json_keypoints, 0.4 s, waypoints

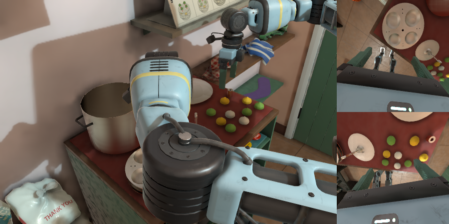R 400 -400 169, -1 15 -99, -17 -97 -15, 110. L 499 -7 204, 0 0 -100, 0 -100 0, 110. Base. Camera 305 495 699, 28 -75 -60, -95 -32 -4
{"right": {"points": [401.4, -418.6, 287.9, 411.7, -336.8, 179.2, 389.0, -463.3, 159.6]}, "left": {"points": [498.5, -7.1, 323.9, 498.7, -72.1, 203.9, 498.5, 57.9, 203.9]}, "base": [0.0, 0.0, 0.000]}

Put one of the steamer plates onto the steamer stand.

{"right": {"points": [427.2, -382.7, 297.2, 435.7, -315.3, 178.8, 418.3, -444.1, 175.7]}, "left": {"points": [498.4, -7.1, 323.2, 498.6, -72.1, 203.2, 498.3, 57.9, 203.3]}}
